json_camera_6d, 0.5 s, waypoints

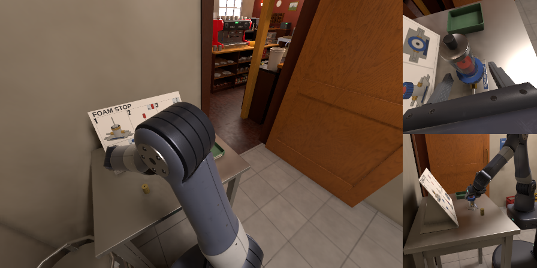R -141 125 643, 56 21 80, 66 48 -58, 74. Camera 580, 0 -78 -63
{"arm": {"position": [-0.141, 0.125, 0.643], "rotation": [0.508, -0.852, -0.124, 0.657, 0.477, -0.584], "gripper": 0.074}}

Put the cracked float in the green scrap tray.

{"arm": {"position": [-0.175, 0.116, 0.591], "rotation": [0.439, -0.896, -0.065, 0.758, 0.408, -0.508], "gripper": 0.074}}
